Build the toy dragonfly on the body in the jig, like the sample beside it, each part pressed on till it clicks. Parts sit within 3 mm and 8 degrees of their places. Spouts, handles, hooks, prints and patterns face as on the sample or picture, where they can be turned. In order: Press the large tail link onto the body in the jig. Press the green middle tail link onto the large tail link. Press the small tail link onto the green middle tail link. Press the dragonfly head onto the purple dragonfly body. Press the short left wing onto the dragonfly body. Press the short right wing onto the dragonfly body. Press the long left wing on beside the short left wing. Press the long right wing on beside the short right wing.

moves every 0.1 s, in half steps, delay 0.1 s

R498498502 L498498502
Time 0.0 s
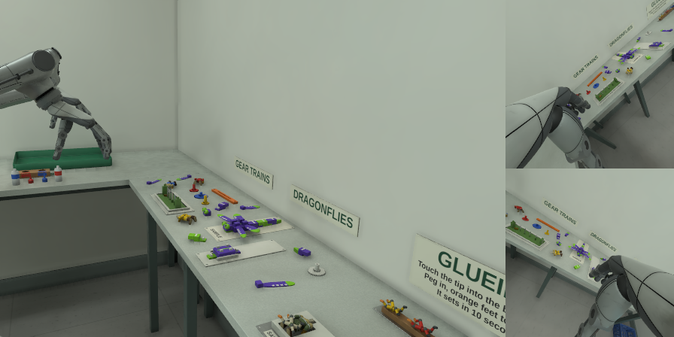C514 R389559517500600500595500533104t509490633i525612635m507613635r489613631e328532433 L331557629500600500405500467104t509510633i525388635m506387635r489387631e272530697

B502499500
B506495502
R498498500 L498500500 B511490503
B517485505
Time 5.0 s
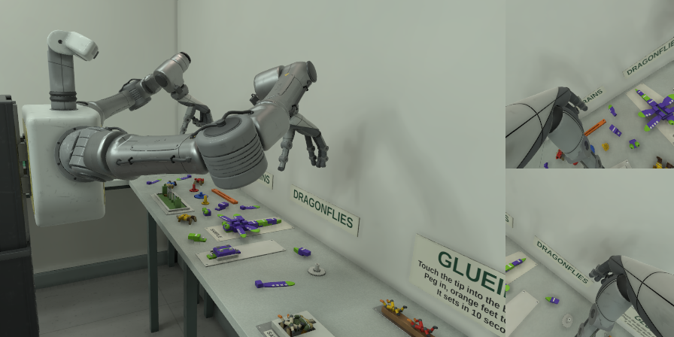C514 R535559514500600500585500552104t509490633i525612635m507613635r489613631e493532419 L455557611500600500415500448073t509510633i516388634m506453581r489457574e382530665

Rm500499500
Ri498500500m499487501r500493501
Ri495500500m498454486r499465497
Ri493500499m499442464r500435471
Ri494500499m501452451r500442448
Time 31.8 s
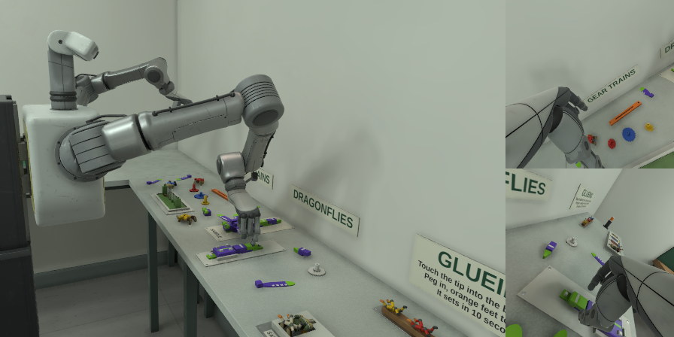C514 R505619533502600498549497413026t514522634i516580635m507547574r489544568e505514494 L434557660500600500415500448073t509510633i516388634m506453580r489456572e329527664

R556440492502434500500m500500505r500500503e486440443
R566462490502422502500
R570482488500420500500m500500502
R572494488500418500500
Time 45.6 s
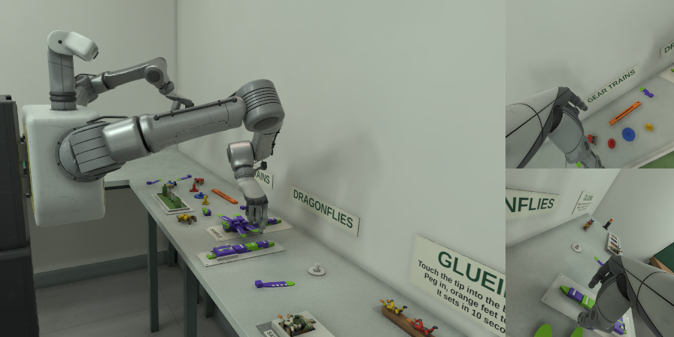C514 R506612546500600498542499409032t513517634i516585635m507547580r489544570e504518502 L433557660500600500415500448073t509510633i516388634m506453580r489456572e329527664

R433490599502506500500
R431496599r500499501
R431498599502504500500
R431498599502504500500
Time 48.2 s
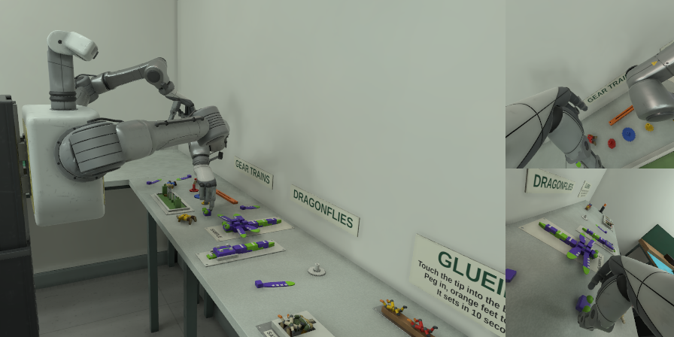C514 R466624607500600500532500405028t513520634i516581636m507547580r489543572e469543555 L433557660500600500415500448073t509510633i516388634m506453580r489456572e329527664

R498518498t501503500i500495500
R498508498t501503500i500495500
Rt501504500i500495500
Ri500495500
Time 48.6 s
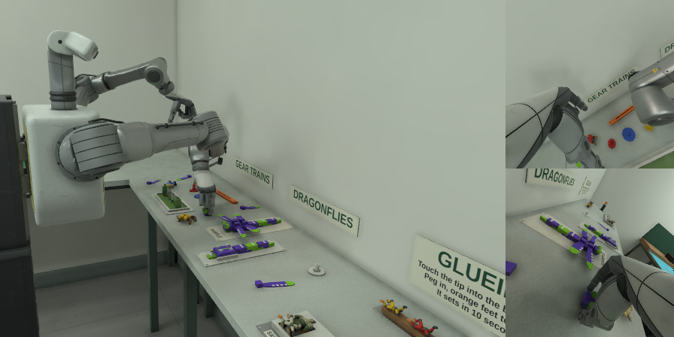C514 R465629607500600500532500405021t514524634i517575636m507547580r489543572e468546555 L433557660500600500415500448073t509510633i516388634m506453580r489456572e329527664

Rt501504500i500494500
Rt501504500i500494500
Ri500494500
Rt500505499i501493498
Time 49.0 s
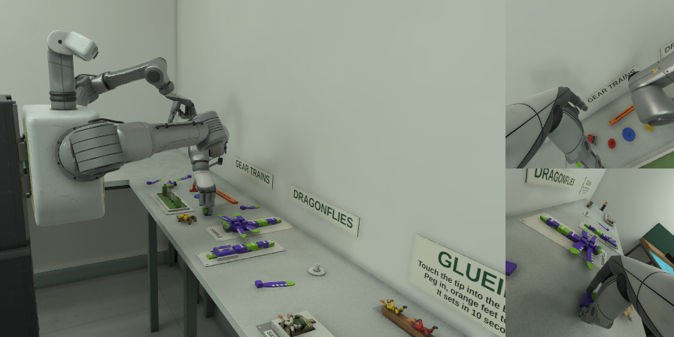C514 R466629607500600500532500405015t515527634i516569636m507547580r489543572e468546555 L433557660500600500415500448073t509510633i516388634m506453580r489456572e329527664

Rt501518495i503482493m500500497r500500497
Rt503529490i505472488
Rt503533488i505470486m500500496r500500497
Rt503529490i505473489m500500497r500500497
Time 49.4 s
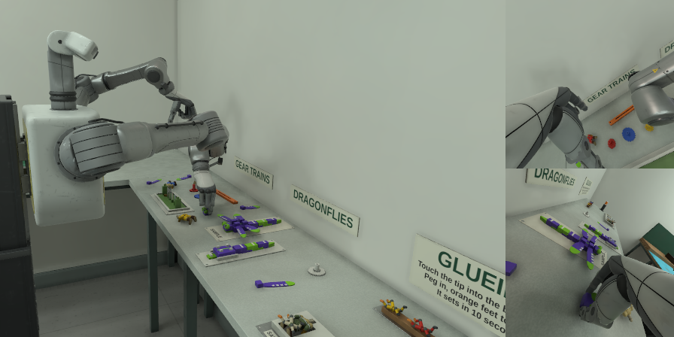C514 R466629607500600500532500405012t515529634i517566635m507548577r489543569e468546555 L433557660500600500415500448073t509510633i516388634m506453580r489456572e329527664

Rt501520494i502481493m500500497r500500497
R499480496t502520494m500500497r500500497
R499460494t501520494m500500497r500501497
R503434476t501520494m500500497r500501497
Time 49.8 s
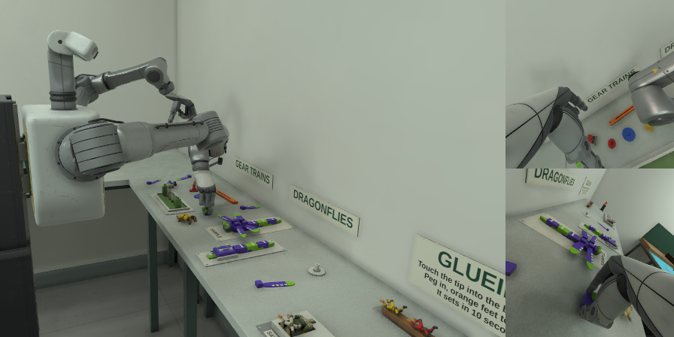C514 R466626607501600500532500405012t515529634i517567635m507548574r489543565e469543555 L434557660500600500415500448073t509510633i516388634m506453580r489456572e329527664

R507420453t501520494m500500497r500501497e537428467
R512428421500498502500t502522494i504478492m500500497r500501497e558428446
R515448395t502526491i505474489m500500497e569438429
R518472379498496502500t503531489i506470487m500501497r500501498
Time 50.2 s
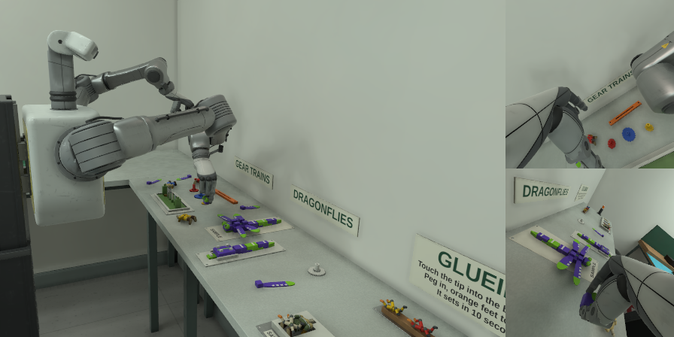C514 R467613596500600501534501406013t515529634i517567635m507548570r489545562e481528543 L433557660500600500415500448073t509510633i516388634m506453580r489456572e329527664

R518484375t503535487i505467484r500502499
R516494375498496500500t504538484i505463481
R517498373t505542481i508460478
R517500371498496502500t505542481
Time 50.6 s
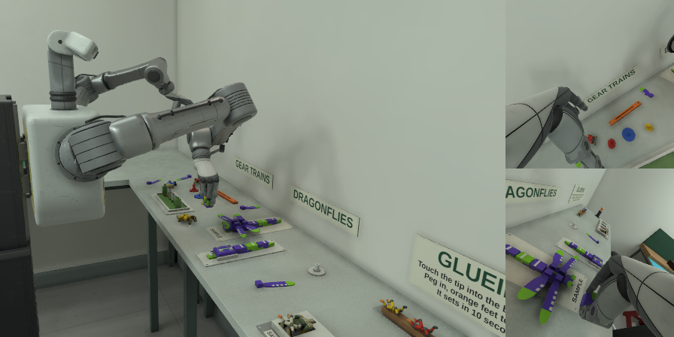C514 R471610571501600501536501407012t515529634i517567635m507549567r489547560e494521526 L434557660500600500415500448073t509510633i516388634m506453580r489456572e329527664

R517498371t505541481
R519500373498498502500t505541481
R518502377496496499500t505541481e533484412
R515508381t505541481e526486417
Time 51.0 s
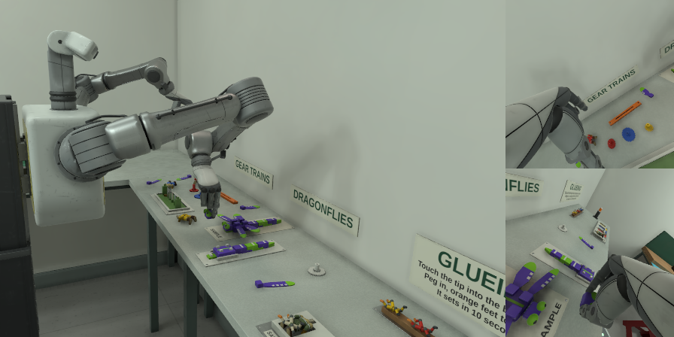C514 R475610546500600502538502408012t515530633i517567635m507549567r489547560e502517506 L434557660500600500415500448073t509510633i516388634m506453580r489456572e329527664

R515512387498498500500t505541481
R513526399498498502500t505541481
R511540415t505541481
R506544444498498500500t505541481
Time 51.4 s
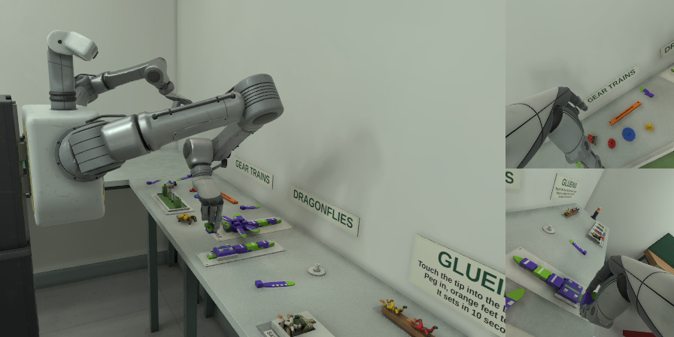C514 R477614524500600501541501409012t515530633i517567635m507549567r489547560e507518491 L433557660500600500415500448073t509510633i516388634m506453580r489456572e329527664

R502540474t505541481
R499524492t505541481
R498510498t504535486i507464482r500500499
R498500498t503527491i505471488m500501499r500501498
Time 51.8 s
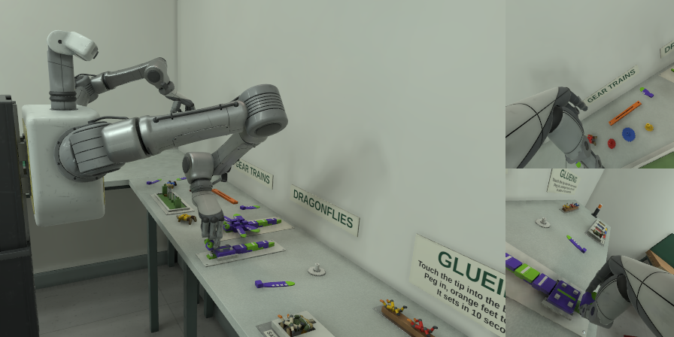C514 R478621519500600500541500409012t515530633i517567635m507549567r489547560e508522490 L434557660500600500415500448073t509510633i516388634m506453580r489456572e329527664

Rt501520494i503479492
Rt501519494i503480493m500500499
Rt501520494m500499500r500500501
Rt501520494
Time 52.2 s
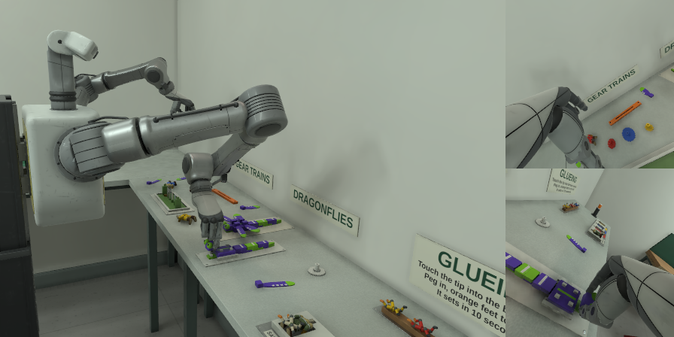C514 R478621519500600500541500409013t515529634i516567635m507549566r489547559e508522490 L434557660500600500415500448073t509510633i516388634m506453580r489456572e329527664

Rt501520495m500500501
Rt501520494r500499501
Rt501520494
R500508498500502500500t501520494
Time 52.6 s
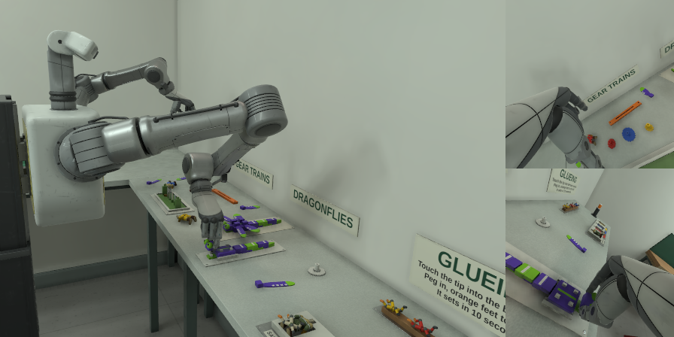C514 R478621519500600500541500409013t515529634i516567635m507549567r489547560e508522490 L433557660500600500415500448073t509510633i516388634m506453580r489456572e329527664

R500516498t501520494
R498516498t501520494
R498512498t501520494
R498512498t501520494
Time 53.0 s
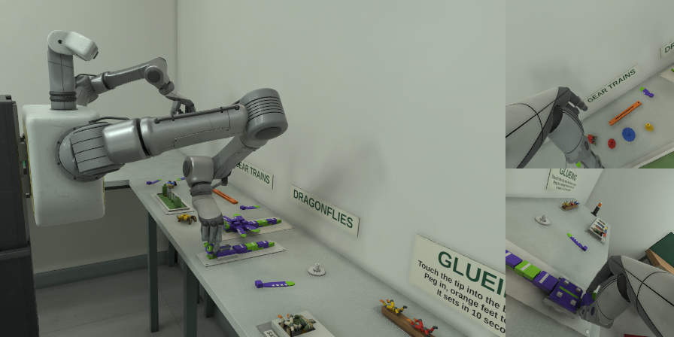C514 R478624519500600500540500408013t515529634i516567635m507549567r489546560e508525491 L434557660500600500415500448073t509510633i516388634m506453580r489456572e329527664

R500512498t501520494
Rt501520494
Rt501520494
Rt501520494
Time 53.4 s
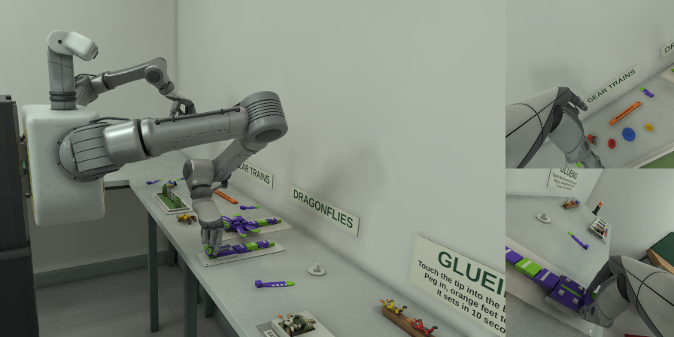C514 R478626519500600500540500409013t515529634i516567635m507549567r489546560e508526492 L434557660500600500415500448073t509510633i516388634m506453580r489456572e329527664

Rt501520494
Rt501520494
Rt501520494
R498502498t501520494
R498508498t501520494
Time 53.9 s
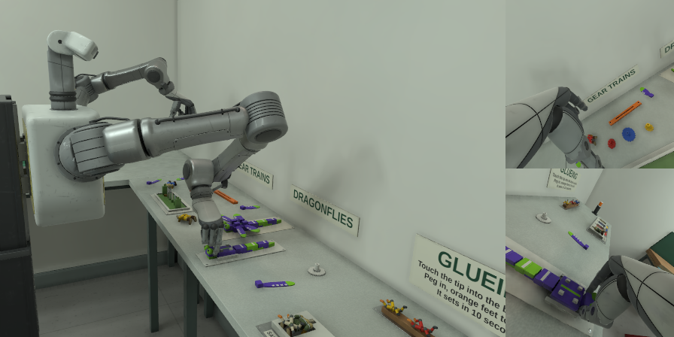C514 R478626519500600500540500409013t515529634i516567635m507549567r489546560e508526492 L433557660500600500415500448073t509510633i516388634m506453580r489456572e329527664

R498512498t501520494
R500514498502502500500t501522494i504478492
R500516498t502526491i505474489
R500516498t503530489i506469486
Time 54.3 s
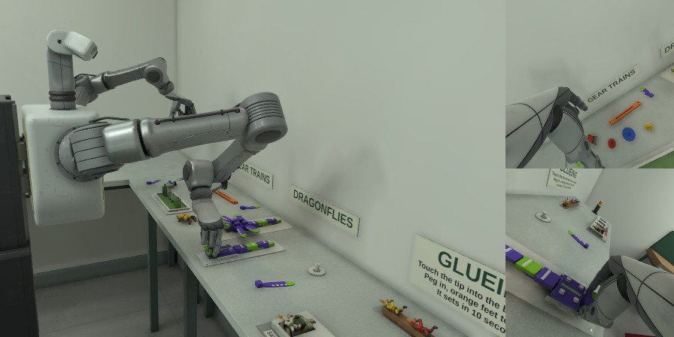C514 R478627519500600501540501408013t515529634i518567635m507549567r489546560e509527491 L433557660500600500415500448073t509510633i516388634m506453580r489456572e329527664

Rt503534487i505466484
Rt504537484i504462480
Rt505541481i507459477 L500498498
Rt505541482
Rt505541482
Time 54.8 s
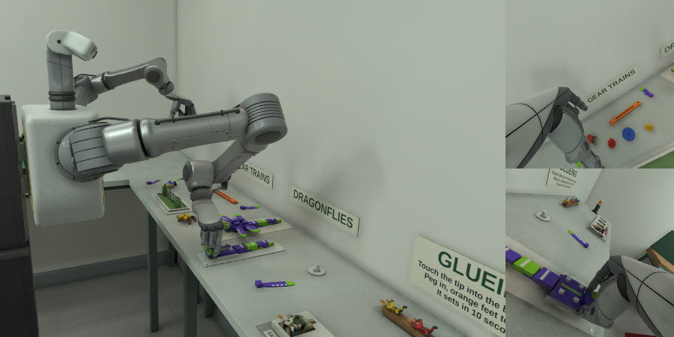C514 R478627519500600501540501408012t515530633i518567635m507549567r489546560e509528492 L433557660500600500415500448073t509510633i516388634m506453580r489456572e329527664

Rt505540482
Rt505540482
Rt505541482
R500510498t503528490i504472488
R500506498t501507498i501493498
R500500498t500499500i500501500
R500498498
R500498498500500498500
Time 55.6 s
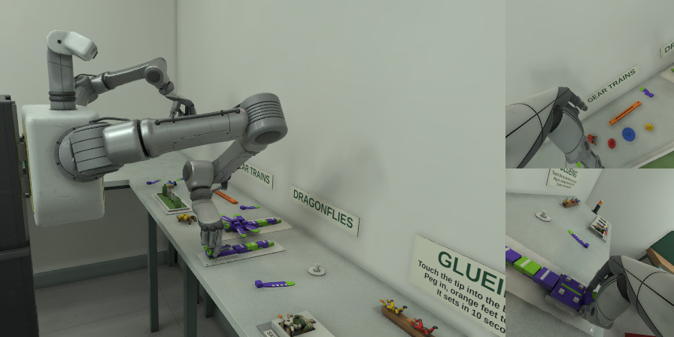C514 R478627519500600501540500408014t515529633i518568635m507549567r489546560e509527492 L433557660500600500415500448073t509510633i516388634m506453580r489456572e329527664

R500496500t500500499i500501500
R500494500t500497500i500503500
R500486498t499494500i499509500m500499505r500498504
R500474498t499493501i499510500m500498508r500499506e497476493
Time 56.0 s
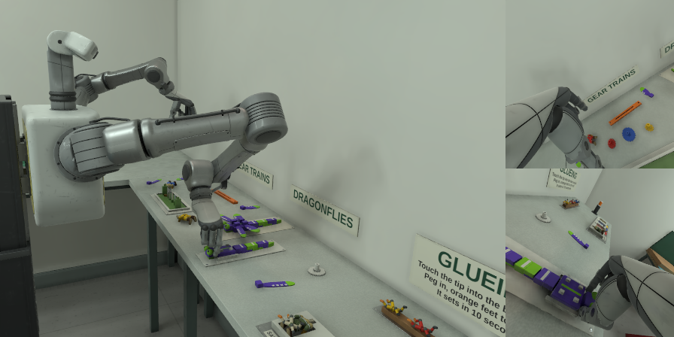C514 R478626520501600500540500408018t515526633i518571635m507549567r489546560e508526492 L433557660500600500415500448073t509510633i516388634m506453580r489456572e329527664

R500454502500504500500t499496501i499507500m499498508r500499506e493462491
R502440516500514500500m499499507r500499506
R507438548500540500500m499500505r500499505
R511446578500564502500r500499504
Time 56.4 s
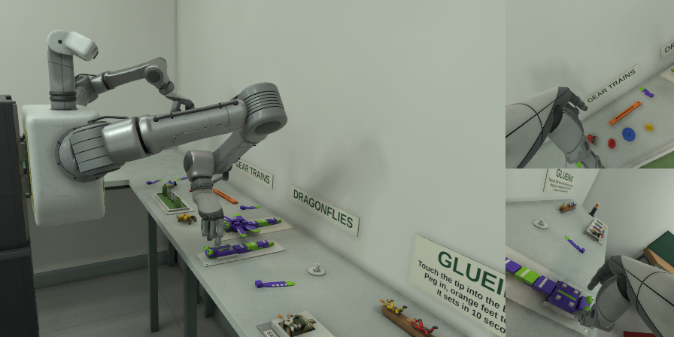C514 R478616522501600501533500406026t514521634i517580635m507547577r489544568e507519491 L433557660500600500415500448073t509510633i516388634m506453580r489456572e329527664

R514466595500578502500
R516484599502580500500m500500501
R514494599502582500500e498532544
R512498597502582500500e495532546
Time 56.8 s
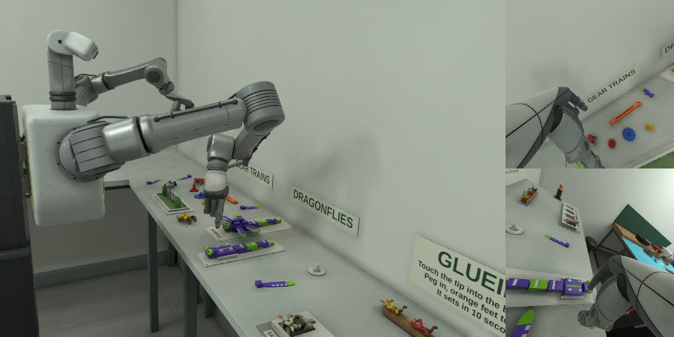C514 R481610542501600500480500402026t514521634i517580635m506547580r489544571e506523499 L434558660500600500415500448073t509510633i516388634m506453580r489456572e329527664

R514500599502582500500
R514502599502580498500
R514502599502582498500
R514502599502582498500
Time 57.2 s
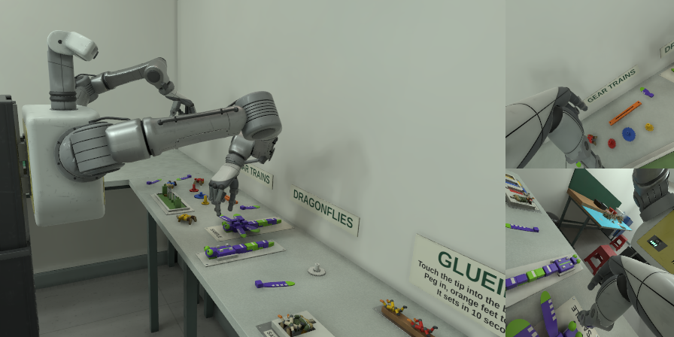C514 R484609563500600499429499429026t514521634i517580635m506547580r489544571e505530507 L433557660500600500415500448073t509510633i516388634m506453580r489456572e329527664

R514500597504582501500
R514500597504582501500
R514500597502582498500
R512502599502582498500
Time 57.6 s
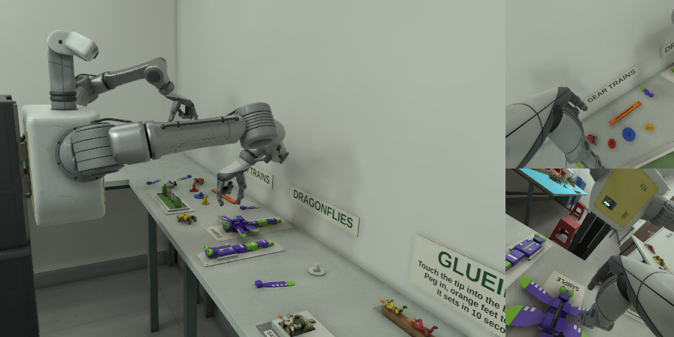C514 R487609583500600499402499480026t514521634i517580635m506547580r489544571e504536513 L433557660500600500415500448073t509510633i516388634m506453580r489456572e329527664

R512500599504582499500
R516500599504582499500
R520502600504582499500e487514530
R523510602504582501500e483514536
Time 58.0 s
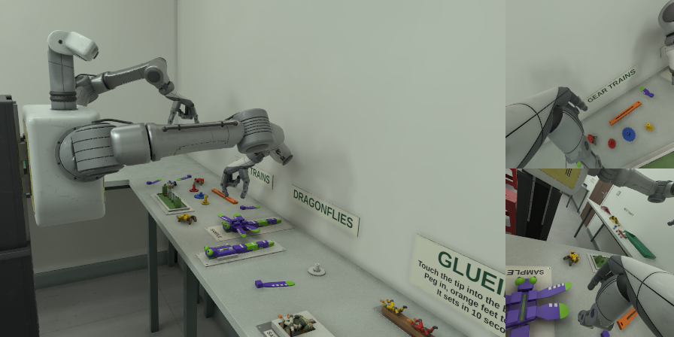C514 R491609604500600499407500537026t514521634i517580635m506547580r489544571e501539518 L433557660500600500415500448073t509510633i516388634m506453580r489456572e329526664

R532522602504578501500
R531532590502566498500
R522538558502542498500
R508536525503520496500
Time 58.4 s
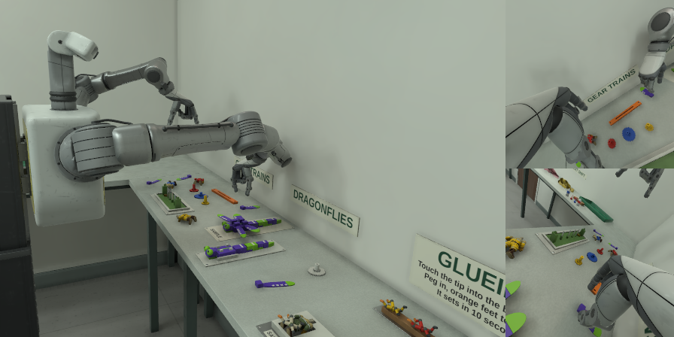C514 R497614624499600499436500577026t514521634i517580635m506547580r489544571e497544527 L433557660500600500415500448073t509510633i516388634m506453580r489456572e329527664

R503524505502508498500
hold
hold
hold
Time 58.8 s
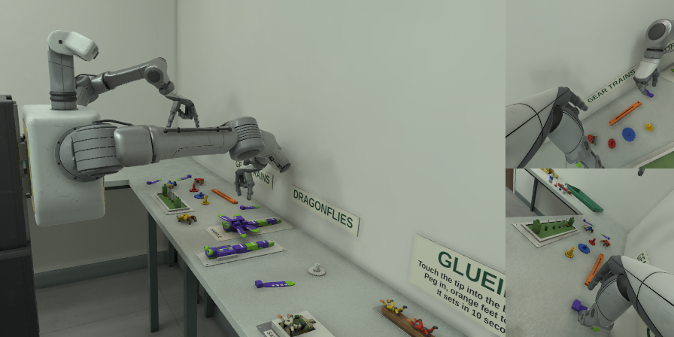C514 R498618626499600500440500580026t514521634i517580635m506547580r489544571e496546527 L434557660500600500415500448073t509510633i516388634m506453580r489456572e329527664

hold
hold
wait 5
R499500496t500501500
R498516498t501504500i500496500
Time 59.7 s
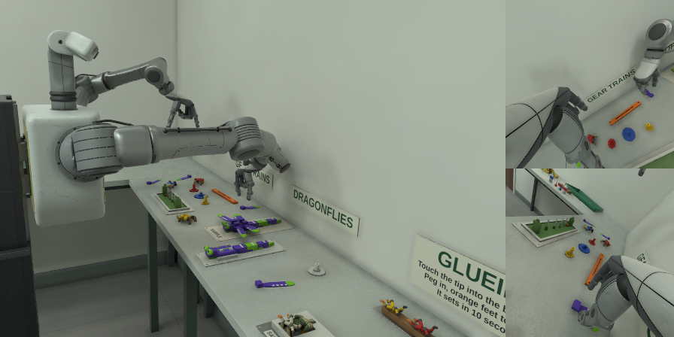C514 R498618626500600500440500580026t514521634i517580635m506547580r489544571e496546527 L433557660500600500415500448073t509510633i516388634m506453580r489456572e329527664

R498532498t501505500i500495500
R498540498t501505500
R501538496502500498500t501505500i500495500
R501530496t501504500i500495500
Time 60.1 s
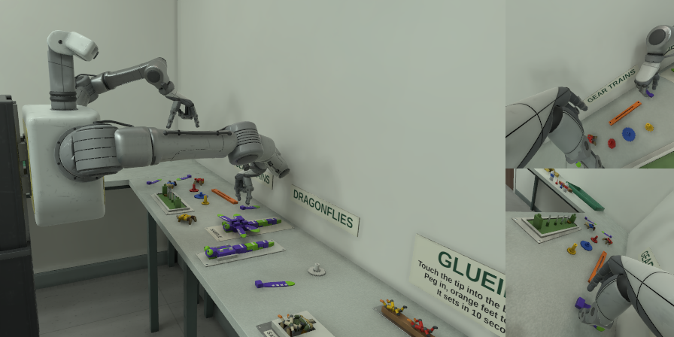C514 R498625626499600500440500580019t515526634i517576636m506547580r489544571e496551528 L433557660500600500415500448073t509510633i516388634m506453580r489456572e329527664

R499518496t501504500i500495500
R498506498t501504500i500495500
Rt501504500i500495500
Rt501504500i500495500
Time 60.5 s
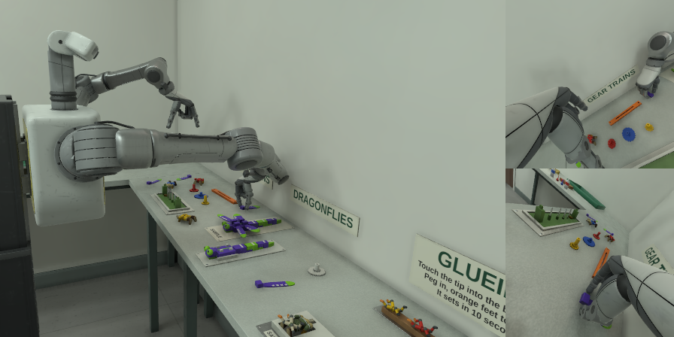C514 R498629626500600501440500580011t515531634i517570636m506547580r489544571e496553528 L433557660500600500415500448073t509510633i516388634m506453580r489456572e329527664

Rt501504500i500494500
Rt501504500i500494500
R499498496t501507498i501492498
Rt502523491i504477490m500500497r500500498
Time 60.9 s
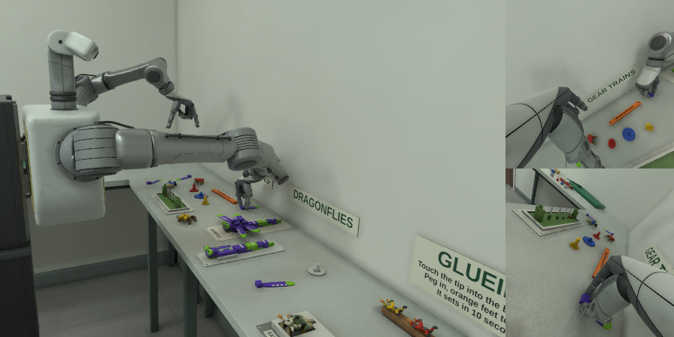C514 R498629626500600501440500580006t516534635i517566636m506547580r489544571e496553528 L433557660500600500415500448073t509510633i516388634m506453580r489456572e329527664

Rt504538482i507464480r500500497
Rt506542478i508461476m500500496r500500497
Rt506542478i508460476m500500497r500500497
Rt506542478i508461477m500500497r500500497
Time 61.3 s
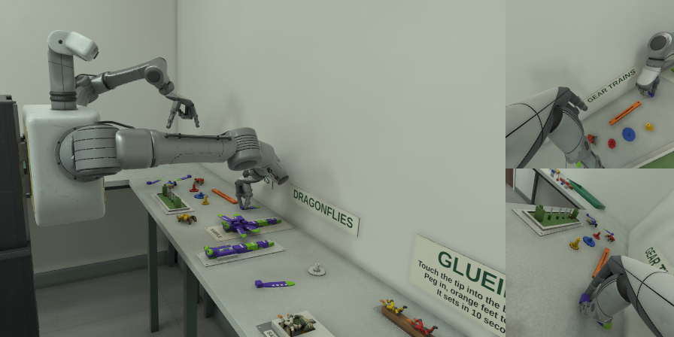C514 R498629626500600501440500580004t516536634i517564635m506547576r489544568e496553528 L433557660500600500415500448073t509510633i516388634m506453580r489456572e329527664

Rt505541479m500500497r500500497
Rt505541479m500500497r500501497
R497496495t505541479i509460476m500500497r500501497
Rt505541479m500500497r500501497
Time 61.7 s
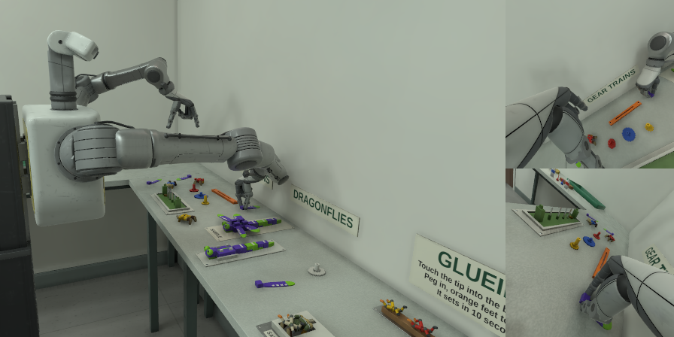C514 R498629626500600501440500580003t516536634i517564635m507547573r489544564e496553528 L433557660500600500415500448073t509510633i516388634m506453580r489456572e329527664

Rt505541479m500500497r500501497
Rt505541479m500500497
Rt505541479m500501497r500501498
R498498498t505541479r500501499
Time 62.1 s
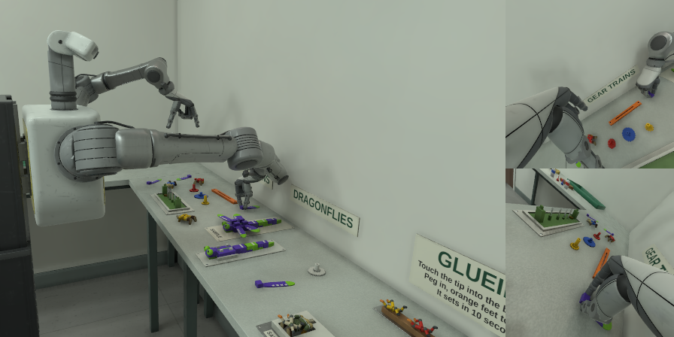C514 R497629626500600501440500580003t516536634i517564635m507547570r489545561e496553528 L433557660500600500415500448073t509510633i516388634m506453580r489456572e329527664

R498490498t505541479
R499470496t505541479
R498444486500496500500t505541479
R495420463500486500500t505541479
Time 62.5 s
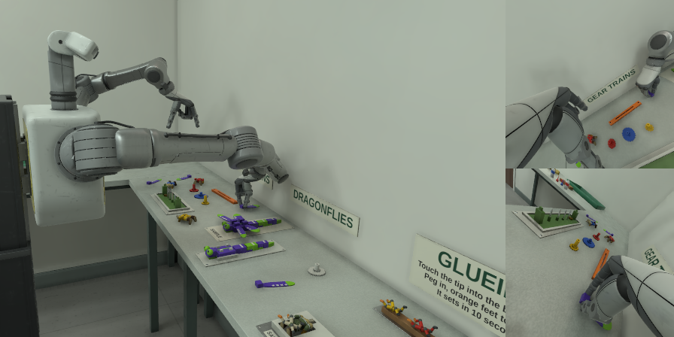C514 R497625626500600501440500580004t516536634i517564635m507548568r489546560e497549526 L434557660500600500415500448073t509510633i516388634m506453580r489456572e329527664

R492418432500474500500t505541479
R490436400500462500500t505541479
R490460377500452502500t505541479
R489482369498448502500t505541479
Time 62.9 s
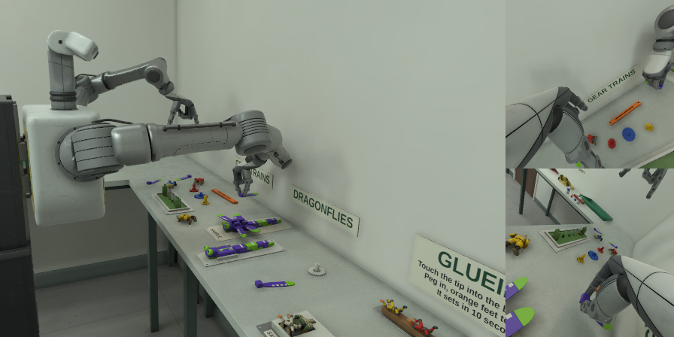C514 R496611611501600501425500566004t516536634i517564635m507548568r489546560e504537512 L433557660500600500415500448073t509510633i516388634m506453580r489456572e329527664

R487492367498448502500t505541479
R486498364498446502500t505541479
R486500364498446502500t505541479
R485500366498446502500t505541479i509459476
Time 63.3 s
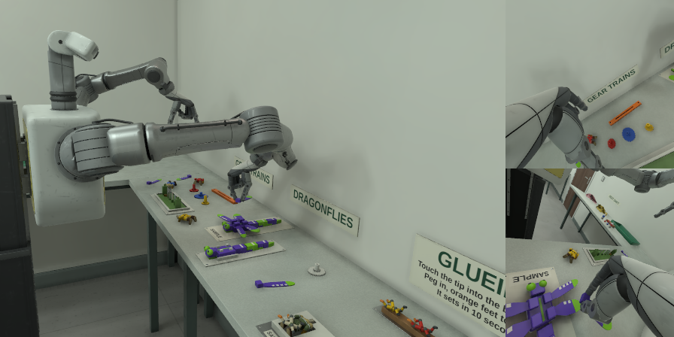C514 R493609587501600502408500538004t516536634i517564635m507548568r489546560e508535499 L434557660500600500415500448073t509510633i516388634m506453580r489456572e329527664

R487500367496446501500t504541479e509486437
R487500367496446501500t504541479e505480436
R487502367498448502500t504540479
R487504371498448502500t504540479
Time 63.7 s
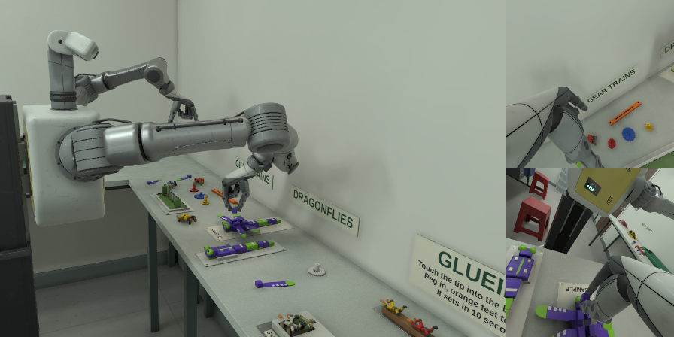C514 R490610557501600502400501497004t516536634i517564635m507548568r489546560e511530479 L433557660500600500415500448073t509510633i516388634m506453580r489456572e329527664

R488510377496450501500t504541479
R488518389496456501500t504540479
R491526408498464502500t504540479
R495534441498476502500t504540479
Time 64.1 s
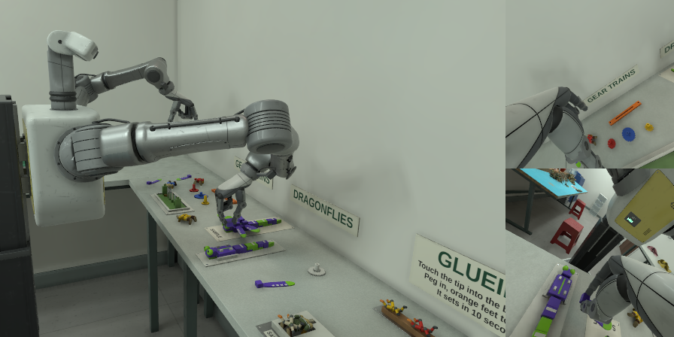C514 R488612534500600501406500465004t516536634i517564635m507548568r489546560e510529467 L433557660500600500415500448073t509510633i516388634m506453580r489456572e329527664

R496534471t504540479
R497520490498496500500t504540479
Rt504540479
Rt504540479
